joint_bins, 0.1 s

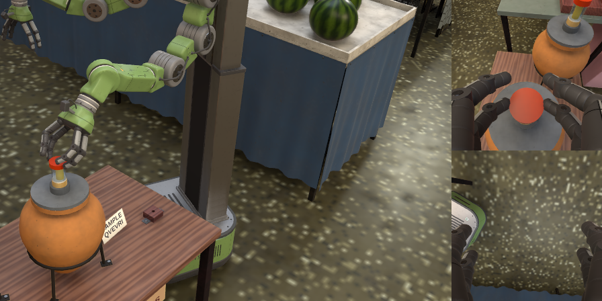R joints 32 17 34 60 129 141 150, 522 -451 328, 6 4 -100, 56 -83 0, 126, tips 18 -74 147, 18 74 147, -18 74 147, -18 -74 147. L joints 30 2 57 55 21 -74 111, 651 522 439, 66 38 -64, 50 -87 0, 37, tips 18 26 146, 18 -26 146, -18 -28 147, -18 28 147. Torso joints 775. Base. Camera 936 1762 1344, -45 -69 -56, -87 49 10

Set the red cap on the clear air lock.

128 128 128 128 128 128 128 255 128 128 128 128 128 128 128 128 128 128 128 128 128 130 127 126 127 129 128 74 128 128 128 128 128 128 128 128 128 128 127 127 128 128 128 128
